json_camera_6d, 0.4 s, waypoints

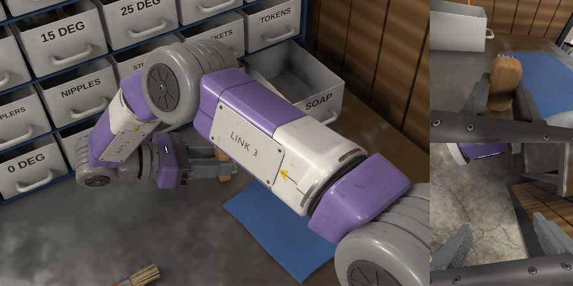R 527 107 578, 7 70 71, -49 -60 64, 94. L 14 29 934, 95 -1 32, 25 67 -70, 36. Camera 729, -7 -70 -71
{"right": {"position": [0.527, 0.107, 0.578], "rotation": [-0.872, 0.386, -0.302, -0.485, -0.595, 0.640], "gripper": 0.094}, "left": {"position": [0.014, 0.029, 0.934], "rotation": [0.211, -0.739, -0.640, 0.245, 0.674, -0.697], "gripper": 0.036}}

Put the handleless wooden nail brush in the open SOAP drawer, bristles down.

{"right": {"position": [0.528, 0.107, 0.578], "rotation": [-0.872, 0.386, -0.301, -0.485, -0.595, 0.640], "gripper": 0.094}, "left": {"position": [0.015, 0.019, 0.926], "rotation": [0.253, -0.714, -0.653, 0.247, 0.700, -0.670], "gripper": 0.000}}
